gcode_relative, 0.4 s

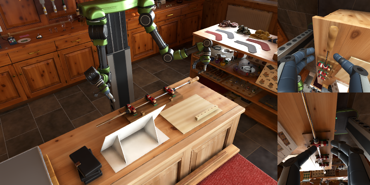R 392 -334 1050, 0 38 -93, -100 1 0, 36, tips 0 -27 146, 12 26 147, -12 26 146. L 450 468 1015, -32 -41 -85, 94 -2 -34, 49, tips 0 34 145, 12 -32 146, -12 -32 146. Base. Camera 1543 -829 1967, -69 43 -58, 57 82 -6

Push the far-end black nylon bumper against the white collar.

T1 G91 G1 X6.9 Y10.4 Z-10.5 A1.5 B-0.4 C2.0 S39.1
T1 M100 (thumb) 0.0 -1.4 0.6
T1 M100 (middle) 0.0 1.8 0.0
T2 G91 G1 X-1.3 Y4.9 Z2.7 A3.0 B-3.4 C1.9 S49.3
